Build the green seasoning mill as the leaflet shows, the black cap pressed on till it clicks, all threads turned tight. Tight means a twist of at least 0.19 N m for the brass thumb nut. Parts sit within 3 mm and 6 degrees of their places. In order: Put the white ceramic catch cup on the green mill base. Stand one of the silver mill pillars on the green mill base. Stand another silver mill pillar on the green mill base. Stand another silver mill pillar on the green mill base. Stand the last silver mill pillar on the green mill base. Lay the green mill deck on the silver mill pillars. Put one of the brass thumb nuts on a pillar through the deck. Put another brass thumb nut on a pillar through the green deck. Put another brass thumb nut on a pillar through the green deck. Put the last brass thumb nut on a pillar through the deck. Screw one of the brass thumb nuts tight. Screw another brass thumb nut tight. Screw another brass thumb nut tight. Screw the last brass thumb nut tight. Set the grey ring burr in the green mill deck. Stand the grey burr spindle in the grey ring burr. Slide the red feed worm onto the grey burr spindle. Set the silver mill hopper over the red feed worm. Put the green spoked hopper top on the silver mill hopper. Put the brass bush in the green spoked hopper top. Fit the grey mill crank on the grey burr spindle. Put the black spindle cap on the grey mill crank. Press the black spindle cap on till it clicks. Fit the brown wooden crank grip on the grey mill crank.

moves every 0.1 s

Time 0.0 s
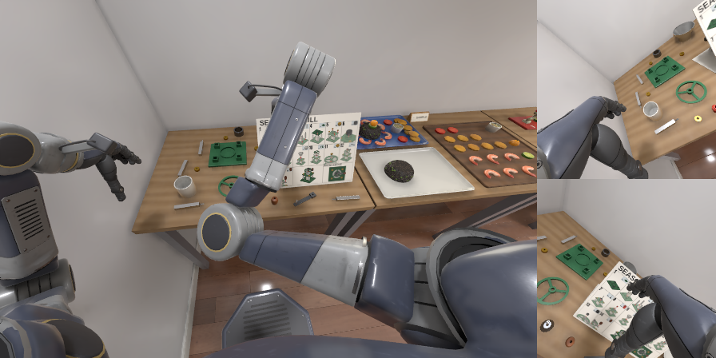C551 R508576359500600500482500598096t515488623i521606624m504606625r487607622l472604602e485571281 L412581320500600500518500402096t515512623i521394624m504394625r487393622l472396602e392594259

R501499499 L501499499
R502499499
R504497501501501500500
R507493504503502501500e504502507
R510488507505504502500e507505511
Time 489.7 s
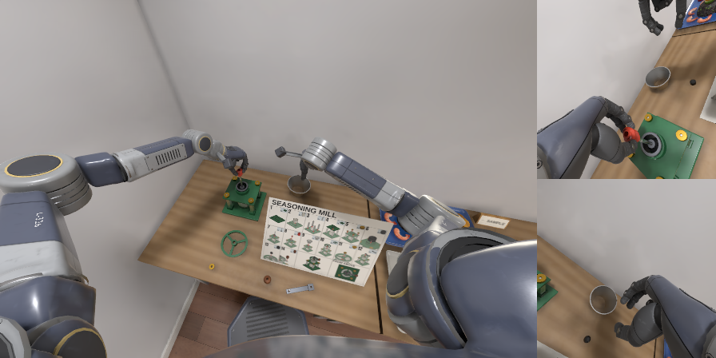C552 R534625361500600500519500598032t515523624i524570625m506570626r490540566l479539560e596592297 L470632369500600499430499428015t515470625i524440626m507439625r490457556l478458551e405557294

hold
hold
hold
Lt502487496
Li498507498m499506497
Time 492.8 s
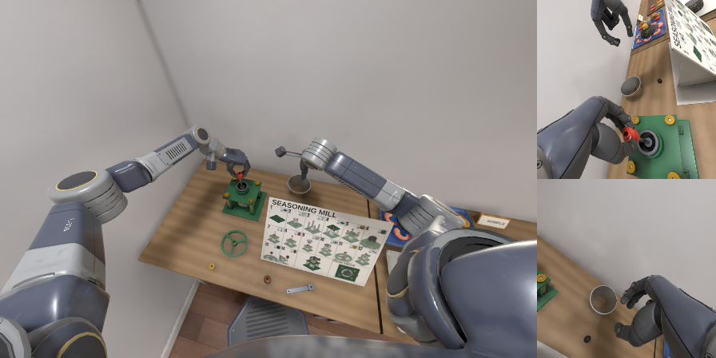C552 R534624361500600500519500598032t515523624i524570625m506570626r490540566l479539560e596592297 L469638369499600500405499469015t515469624i524440625m506439625r490457556l478458551e412570296

L499499499
hold
hold
L500504498500498500500
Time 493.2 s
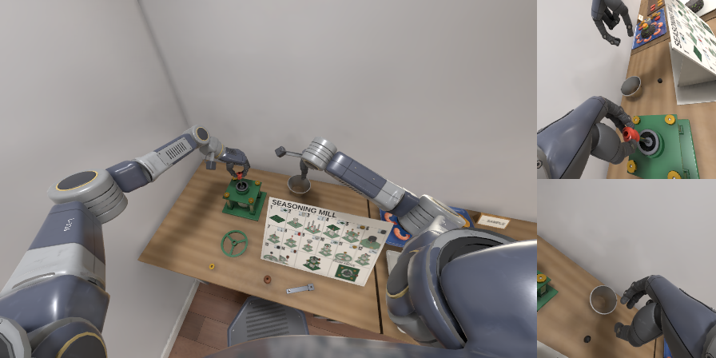C552 R534624361500600500519500598032t515523624i524570625m506570626r490540566l479539560e596592297 L469638370500600500405499469015t515469624i524440625m506439625r490457556l478458551e412570296

L500510498500496500500
L500518498500494500500
L499524499501491500500
L499526499501488500500e500509497
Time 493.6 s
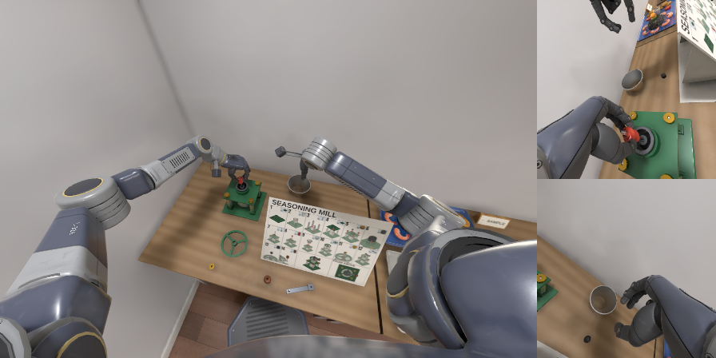C552 R534624361500600500519500598032t515523624i524570625m506570626r490540566l479539560e596592297 L469646369500600500408499460015t515469624i524440625m506439625r490457556l478458551e412574295

L499524499500487500500
L500518499500482500500
L500512498500478500500
L500506498501480500500
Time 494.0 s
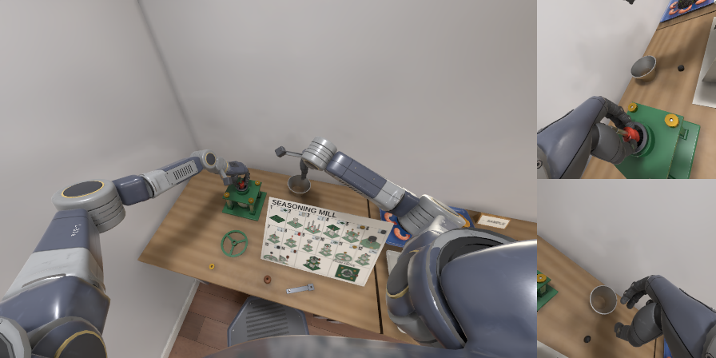C552 R534624361500600500519500598032t515523624i524570625m506570626r490540566l479539560e596592297 L469655369500600499424499435015t515469624i524440625m506439625r490457556l478458551e410575294

L500502499501486500500
L500500499500492500500
hold
hold
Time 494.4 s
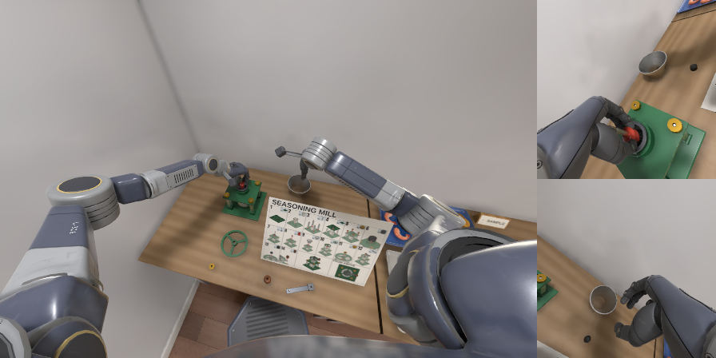C552 R534624361500600500519500598032t515523624i524570625m506570626r490540566l479539560e596592297 L469655370500600500431499427015t515469624i524440625m506439625r490457556l478458551e409572294

hold
Rt500498501i500503501m500501500
Rt500485502i501519500m500511500r500499505l500500501
Rt497465498i500536495m500528498r498509529l501500515
Rt498452488i498550484m499545490r495543547l497521541
